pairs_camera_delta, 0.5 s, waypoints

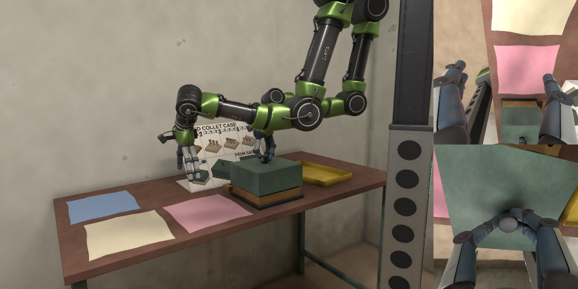R 189 53 1259, 9 97 23, 72 -22 66, 14, tips 0 -15 144, 12 16 146, -12 17 146. L -97 84 1017, 4 98 20, -40 -16 90, 126, tips 0 75 145, 12 -74 147, -12 -74 147. Base. Camera 474, -4 -98 -20

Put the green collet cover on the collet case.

R: position x=+1 y=+14 z=+3 grip=-14 thumb thumb_x=+0 thumb_y=+12 thumb_z=-5 index index_x=+0 index_y=-9 index_z=-3 middle middle_x=+0 middle_y=-12 middle_z=-4 | L: position x=+0 y=+0 z=+0 | base forward=+0 left=+0 turn_left=+0.0
